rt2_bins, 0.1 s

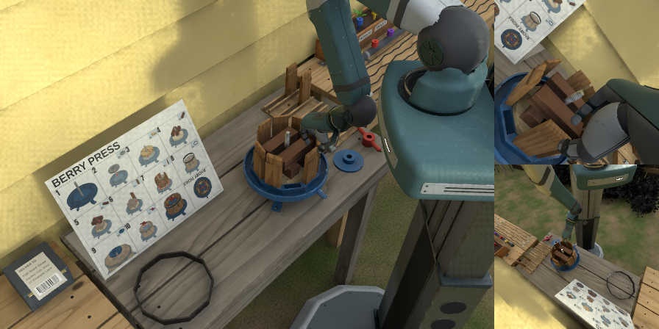R 244 -221 190, -6 -12 -99, 73 -68 4, 15, tips 15 26 125, 15 68 125, 6 44 74. Base. Camera 368 760 1153, 4 -68 -73, -100 -5 -1

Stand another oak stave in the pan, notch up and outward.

0 129 112 131 125 130 125 216 128 128 128 128 128 128 128 128 128 128 128 128
